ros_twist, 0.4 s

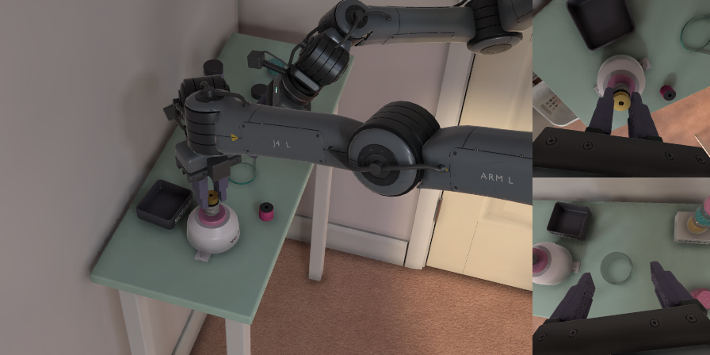R 588 -192 97, 56 8 -83, 14 -99 0, 80. L 629 -24 100, 0 0 -100, -75 -66 0, 24. Base. Camera 374 882 1094, 12 -69 -71, -98 -18 1

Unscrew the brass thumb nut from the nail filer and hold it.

right_twist: {linear: {x: 0.000, y: 0.000, z: 0.000}, angular: {x: 0.00, y: 0.00, z: 0.00}}
right_gripper: {position: 0.080}
left_twist: {linear: {x: 0.001, y: -0.001, z: -0.001}, angular: {x: 0.00, y: 0.00, z: 1.34}}
left_gripper: {position: 0.000}
cmd_vel: {linear: {x: 0.000, y: 0.000}, angular: {z: 0.000}}
